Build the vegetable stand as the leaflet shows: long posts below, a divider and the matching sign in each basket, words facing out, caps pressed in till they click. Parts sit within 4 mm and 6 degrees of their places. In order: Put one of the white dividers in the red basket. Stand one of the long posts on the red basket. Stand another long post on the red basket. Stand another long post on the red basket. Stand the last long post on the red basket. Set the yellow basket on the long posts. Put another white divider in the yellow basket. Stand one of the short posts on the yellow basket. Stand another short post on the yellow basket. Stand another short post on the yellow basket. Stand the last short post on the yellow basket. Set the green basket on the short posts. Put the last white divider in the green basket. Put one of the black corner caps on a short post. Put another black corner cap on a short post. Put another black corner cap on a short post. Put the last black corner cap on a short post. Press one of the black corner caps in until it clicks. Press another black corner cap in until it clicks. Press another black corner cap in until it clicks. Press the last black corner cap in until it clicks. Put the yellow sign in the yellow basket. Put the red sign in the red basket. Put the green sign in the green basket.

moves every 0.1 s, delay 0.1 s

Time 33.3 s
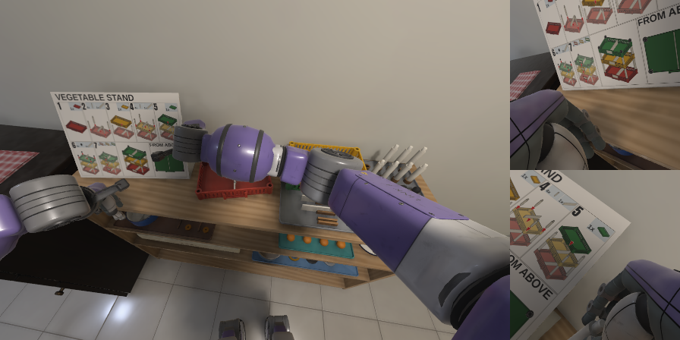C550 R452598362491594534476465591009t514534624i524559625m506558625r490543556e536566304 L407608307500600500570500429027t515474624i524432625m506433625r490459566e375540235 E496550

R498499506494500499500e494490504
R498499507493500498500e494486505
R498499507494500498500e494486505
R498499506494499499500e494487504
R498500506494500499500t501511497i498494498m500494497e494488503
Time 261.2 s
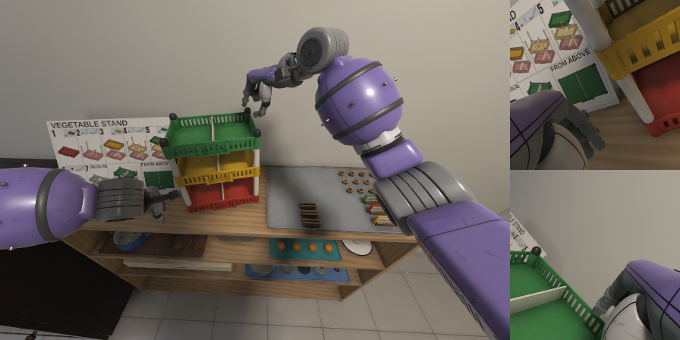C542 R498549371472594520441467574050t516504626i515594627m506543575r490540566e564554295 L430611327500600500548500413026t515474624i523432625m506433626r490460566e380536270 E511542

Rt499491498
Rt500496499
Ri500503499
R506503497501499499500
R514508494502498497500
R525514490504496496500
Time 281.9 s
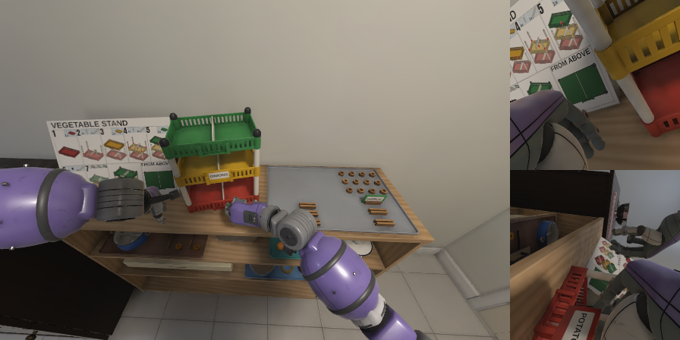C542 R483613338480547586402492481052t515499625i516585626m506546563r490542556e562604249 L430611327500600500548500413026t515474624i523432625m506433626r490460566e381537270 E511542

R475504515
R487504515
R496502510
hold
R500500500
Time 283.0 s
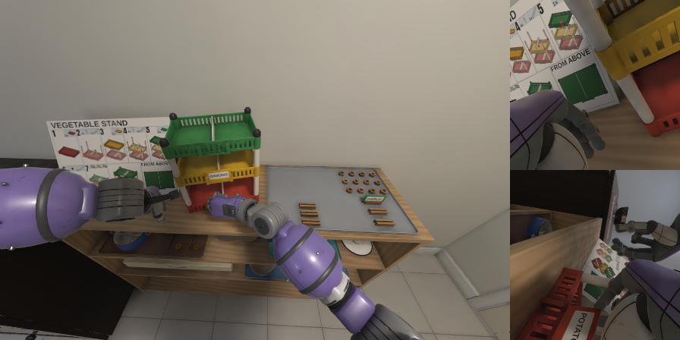C542 R473614345477544587403492478052t515499625i516585626m506546563r490542556e556602256 L430611327500600500548500413026t515474624i523432625m506433626r490460566e380536270 E511542

R498501505
R499502504499499500500
R500502502
R500502501498500500500
R501502501497500500500
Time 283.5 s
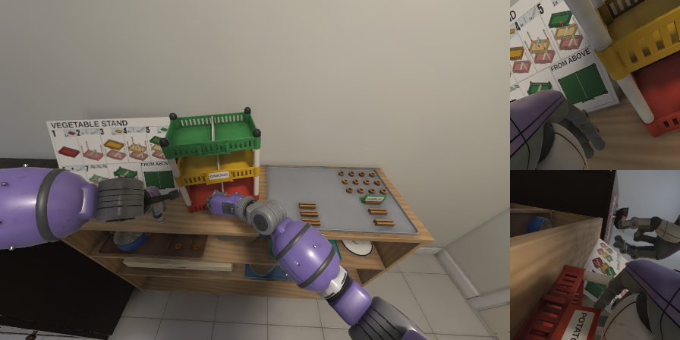C542 R472615346476545586403492477052t516499625i516585626m506546563r490542556e556601258 L430611327500600500548500413026t515474624i523432625m506433626r490460566e380536270 E511542

R502500502497500499500
R502500502497500498500
R500502502496501497500
R498503502494501495500
R497503503493501494500
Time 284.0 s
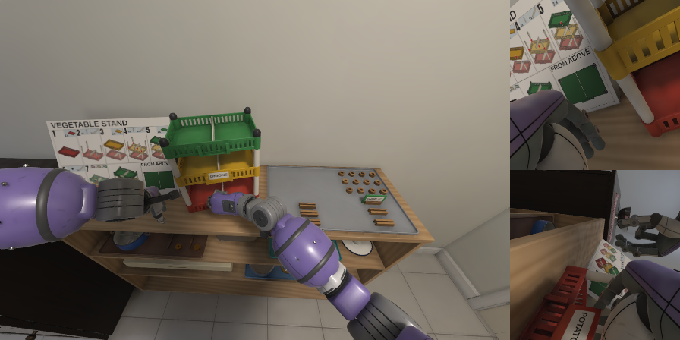C542 R472616347478551583403494478051t516499625i515585626m506546563r490542556e554600261 L430611327500600500548500413026t515474624i523432625m506433626r490460566e380537270 E511542

R497503504492500494500
R498503503492500496500
R498504503492500497500
R498504502493500498500
R499505501
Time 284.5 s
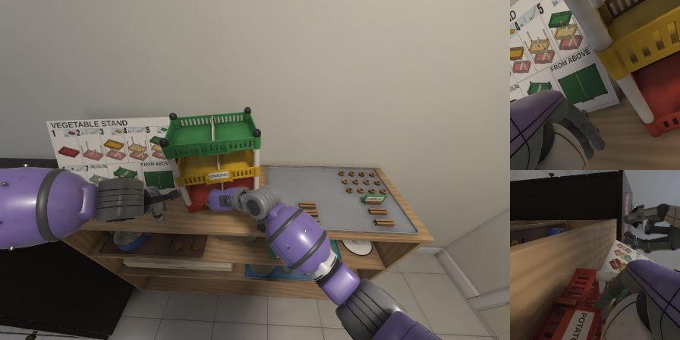C542 R471619349483564575402499479051t516499625i516585626m506546563r490542556e551597266 L430611327500600500548500413026t515474624i523432625m506433626r490460566e380536270 E511542

R500506500
R500506499
R500505499
R500504500
R500504500
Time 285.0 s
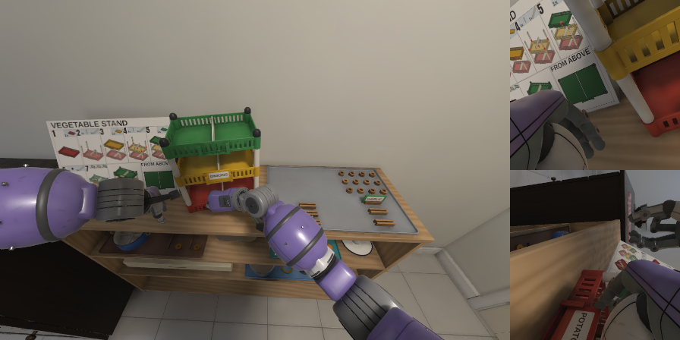C542 R471622348483565574402499479051t516499625i516585626m506546563r490542556e550597266 L430611327500600500548500413026t515474624i523432625m506433626r490460566e380536270 E511542

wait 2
R500500500t500510501i500488499r500501500
Rt500504501i500495500
R500499500t500499500i500501500r500499500
Rr500499500
Rt500499500i500502500
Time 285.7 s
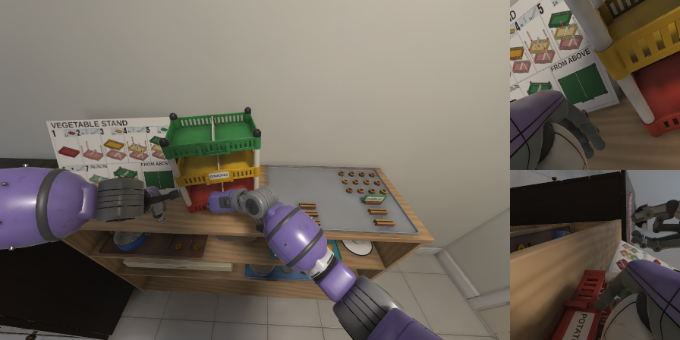C542 R471622348483565574402499479054t515497625i515586626m506546563r490542556e550597265 L430611327500600500548500413026t515474624i523432625m506433626r490460566e380536270 E511542

Rt500498500i500502500
Rt500497500i500504500
Rt500494499i500515499m500499505r500499504
Rt500494498i500517498m500498507r500499505
R501500499m500498507r500500507
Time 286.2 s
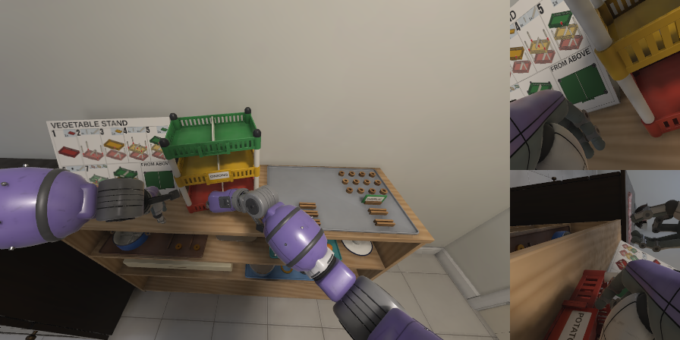C542 R471622348483565574402499479064t515492624i515598626m506545565r490541558e550597265 L430611327500600500548500413026t515474624i523432625m506433626r490460566e380536270 E511542

R502497491t500497499m500500506r500499506
R506493483m500500505
R516491482500501500500r500499503
R529491486e522507485
R540494493500502500500e533501488
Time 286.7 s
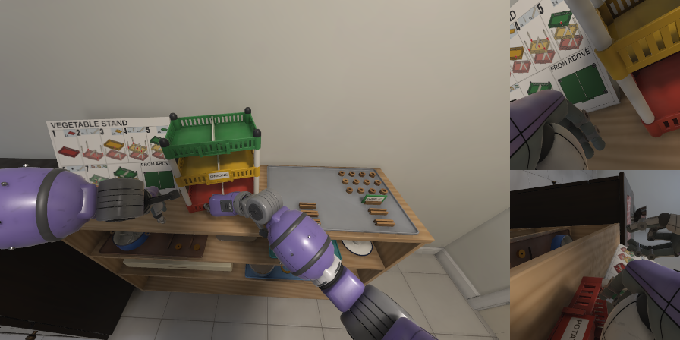C542 R476619342484565574402499480072t515488623i515606624m506543574r490540566e557600260 L430611327500600500548500413026t515474624i523432625m506433626r490460566e381537270 E511542

R548496498500503500500
R552496502500503500500
R552497502499502500500
R552496503499502500500
R553497504500503500500
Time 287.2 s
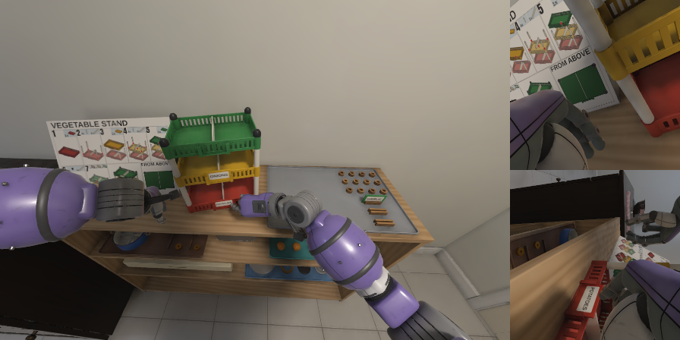C542 R502617342487566574401499484072t515488623i515606624m506543574r490540566e578597254 L430611327500600500548500413026t515474624i523432625m506433626r490460566e380537270 E511542

R552498504500503500500
R553497503500503500500
R553497503500503500500e527489486
R553498504500503500500
R552498504499503500500
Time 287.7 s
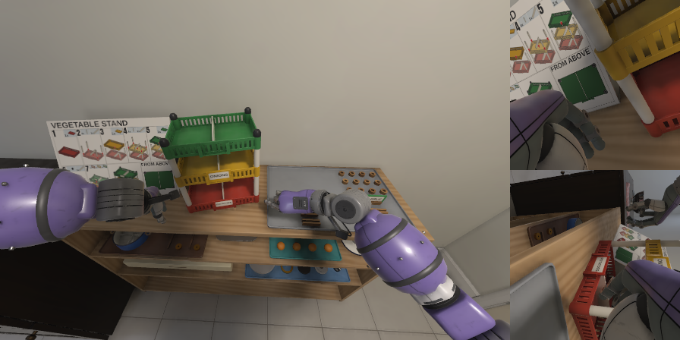C542 R533615343491566575401498490072t515488623i515606624m506543574r490540566e593590247 L430611327500600500548500413026t515474624i523432625m506433626r490460566e380536270 E511542

R552497504499503499500
R553497503500503499500
R553497503500503500500
R551498503500503500500
R552498504500503500500
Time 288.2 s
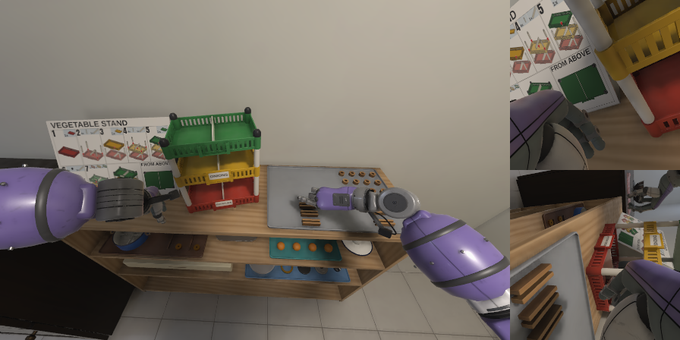C542 R558613345495566575400499495072t515488623i515606624m506543574r490540566e604583241 L430611327500600500548500413026t515474624i523432625m506433626r490460566e380536270 E511542

R552497504500503500500
R553497504500503500500
R552498503499503499500
R551498503499503499500
R551498505500503500500
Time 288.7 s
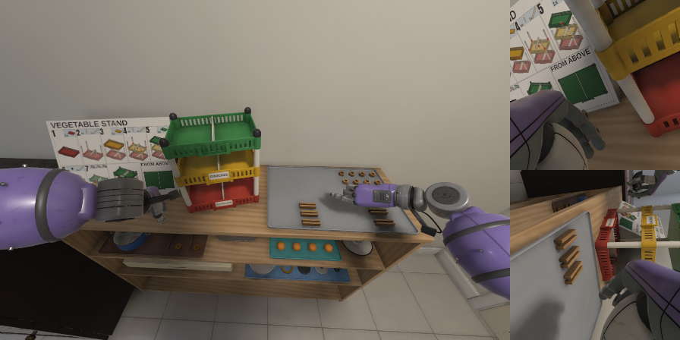C542 R586612346499566575400499500072t515488623i515606624m506543574r490540566e608578241 L430611327500600500548500413026t515474624i523432625m506433626r490460566e380536270 E511542

R550500506500503500500
R545502507500503500500
R539505508500503499500
R526509509
R514510509499502499500
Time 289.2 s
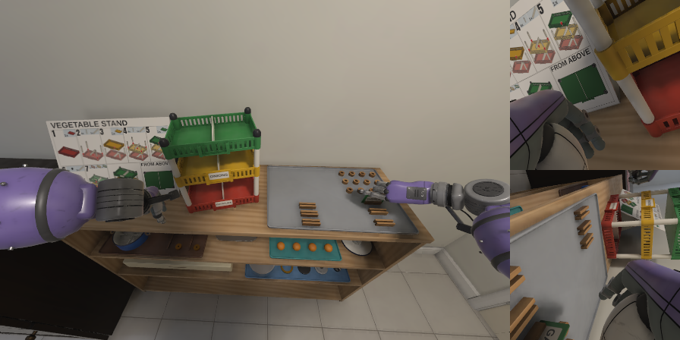C542 R610613350502566575400499504072t515488623i515606624m506543574r490540566e607575249 L430611327500600500548500413026t515474624i523432625m506433626r490460566e380536270 E511542

R505507506
hold
R500500500500500500500
hold
hold
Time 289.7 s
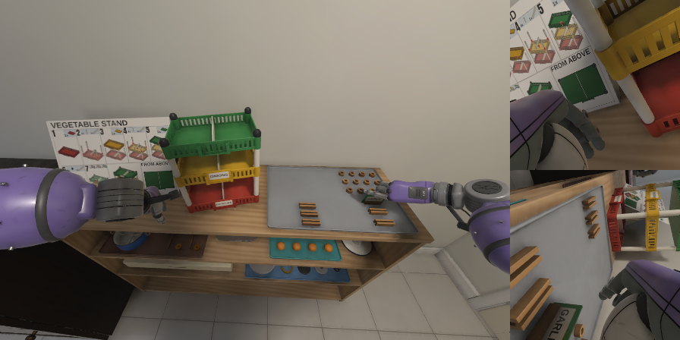C542 R612615352503567574400499505072t515488623i515606624m506543574r490540566e606575252 L430611327500600500548500413026t515474624i523432625m506433626r490460566e380536270 E511542

R500507501t500507501i500498501
R500513502t500513502i500492502
R500516504t500515501i500488502
R500515504t500512500i500488500
R500511502t500510500
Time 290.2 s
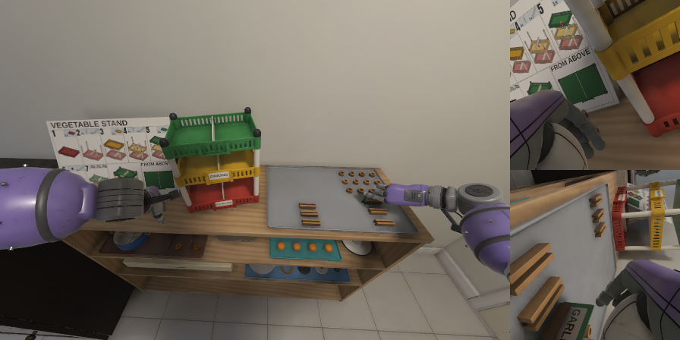C542 R612621353503567574400499505050t515503625i515592627m506543574r490540566e603576255 L430611327500600500548500413026t515474624i523432625m506433626r490460566e380536270 E511542

R500506501t500501500i500502499
Rt501505501i500504501m500500499r500500499
Rt502509500i501496502m500500497r500500497
Rt501513500i501492502
Ri500491502m500500497r500500497
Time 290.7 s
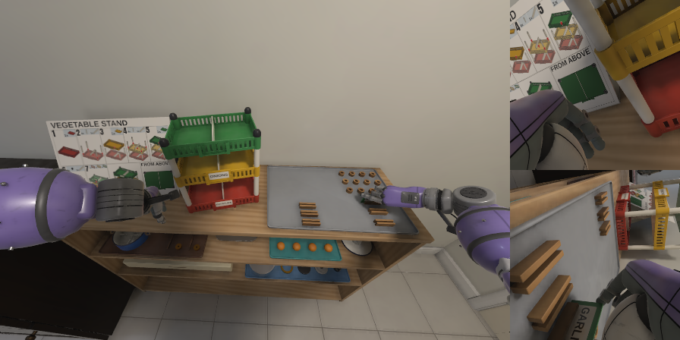C542 R612623353503567574400499505047t516507625i515595627m506544572r490540564e603576256 L430611327500600500548500413026t515474624i523432625m506433626r490460566e380536270 E511542

Rt500512499i500490501m500500497r500500497
Ri500488501m500500497r500500497
Ri500489501m500500497r500500497
Rm500500497r500500497
hold
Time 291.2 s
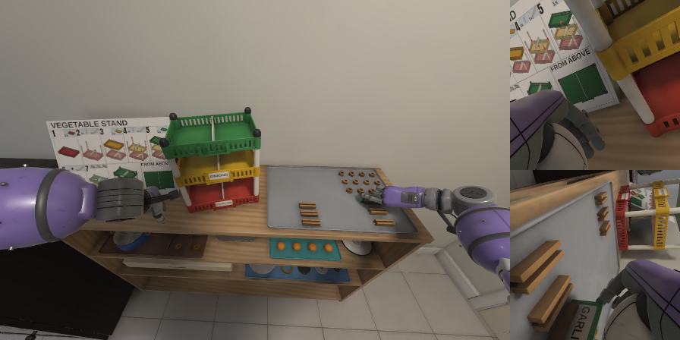C542 R612623353503567574400499505046t515508624i515595626m506544566r490540558e603576256 L430611327500600500548500413026t515474624i523432625m506433626r490460566e380536270 E511542

Rm500500497r500501498
hold
R500496500
R500491500m500501498r500501499
R500486500
R499483499
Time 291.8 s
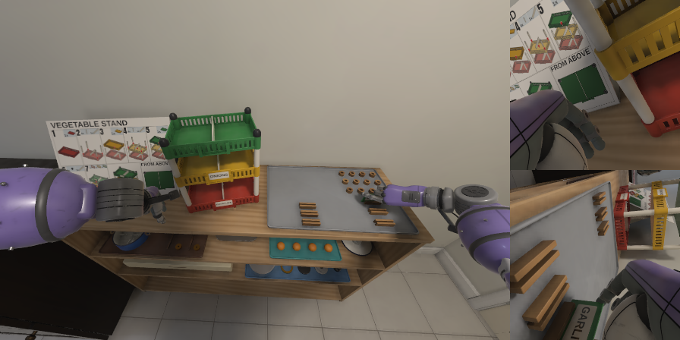C542 R612620353503567574400499505046t515508624i515595626m506544563r490542557e604575255 L430611327500600500548500413026t515474624i523432625m506433626r490460566e380536270 E511542

R494481496501500500500r499501499
R487481491e511500479
R476480484501499501500e513501470
R467479479502498501500
R460479474503497501500
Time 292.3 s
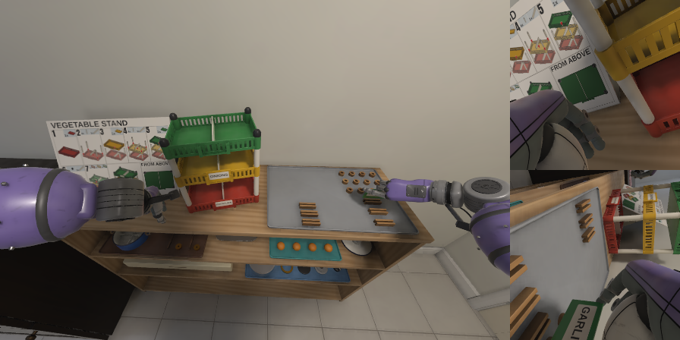C542 R605610349503566575400499505047t515508624i515595626m506545563r489543556e609575242 L430611327500600500548500413026t515474624i523432625m506433626r490460566e380537270 E511542

R458479473503497501500
R455479472502497502500
R455480472502497502500
R455480472503497501500
R456481475503497501500e508489480
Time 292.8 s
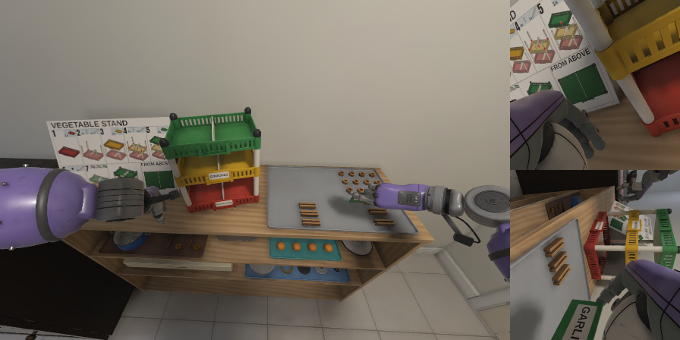C542 R582600334499563578400497501047t515508624i515595626m506545563r489543556e614573225 L430611327500600500548500413026t515474624i523432625m506433626r490460566e380536270 E511542

R463484487503497501500
R469488499502497502500
R471490510502497502500
R470491517502497501500
R463488521503497501500
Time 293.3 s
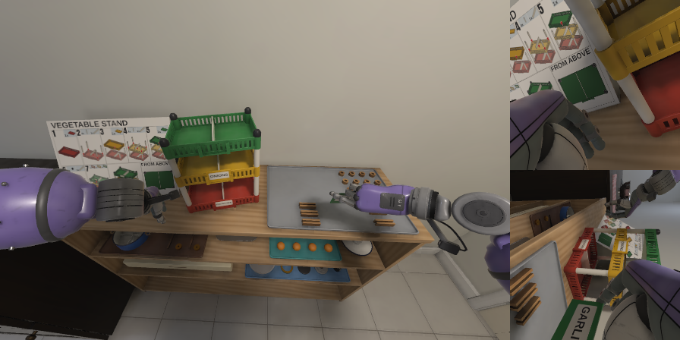C542 R564592332494559580400495496047t515508624i515595626m506545563r489543556e613574230 L430611327500600500549500413026t515474624i523432625m506433626r490460566e380536270 E511542

R458485522503497501500
R454483521503497501500
R453482520502497501500
R451480517502498501500
R452479513502498501500
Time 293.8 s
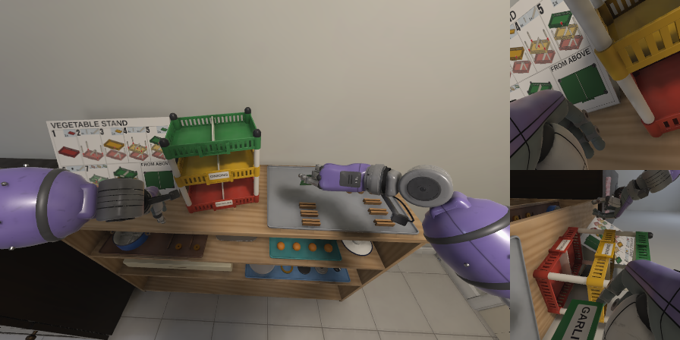C542 R541584343489555583401494491047t515508624i515595626m506545563r489543556e602581250 L430611327500600500549500413026t515474624i523432625m506433626r490460566e380536270 E511542

R450477506502498501500
R452477498502498501500
R452475493502498501500
R451474491502498501500
R452475491502498501500e468501528
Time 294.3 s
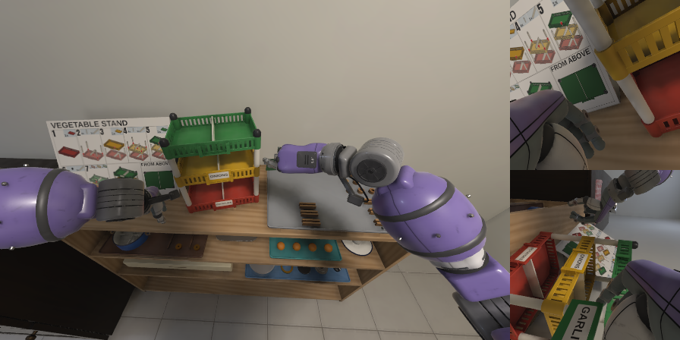C542 R514571344486552584401493487047t515508624i515595626m506545563r489543556e589582266 L430611327500600500549500413026t515474624i523432625m506433626r490460566e380536270 E511542

R453475491502498501500e465500527
R453475491503498501500
R454474491503497501500
R457476493502497501500
R461480496502497501500e479480523
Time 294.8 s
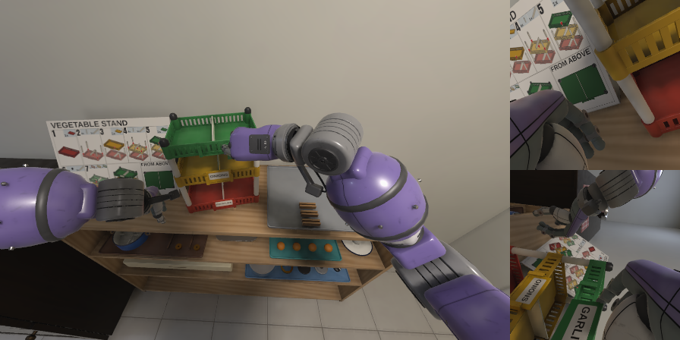C542 R489557340481548585402493483047t515508624i515595626m506545563r489543556e570579280 L430611327500600500549500413026t515474624i523432625m506433626r490460566e380536270 E511542

R467485500502498501500e490476521
R474489505503498501500e494477517
R484496511
R492500514
R497502510500499500500
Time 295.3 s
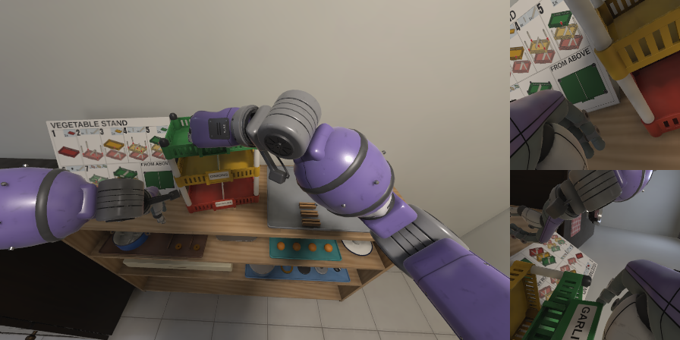C542 R475552342478545587402492480047t515508624i515595626m506545563r489543556e566570287 L430611327500600500548500413026t515474624i523432625m506433626r490460566e380536270 E511542

hold
hold
hold
R500500501501500500500
R500501503502500501500
